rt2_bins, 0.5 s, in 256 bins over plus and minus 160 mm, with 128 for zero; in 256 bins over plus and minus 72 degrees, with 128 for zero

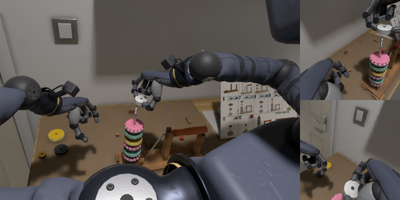R 445 84 282, -3 44 -90, 96 26 9, 18, tips 17 23 107, 17 68 108, 6 45 63, -10 43 56, -22 42 51. L 442 221 211, -23 -39 -89, -87 50 1, 44, tips 15 -6 121, 15 -87 122, 6 -43 74, -10 -40 66, -21 -39 59. Base. Camera -45 266 670, 74 -33 -58, -33 -94 11

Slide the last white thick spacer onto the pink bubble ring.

0 126 137 122 128 125 128 247 128 128 128 128 128 128 128 128 128 128 128 128 128 128 128 128 128 128 128 128 128 135 128 128 128 128 128 128 128 128 128 128 128 128 128 128 128 128 128 128
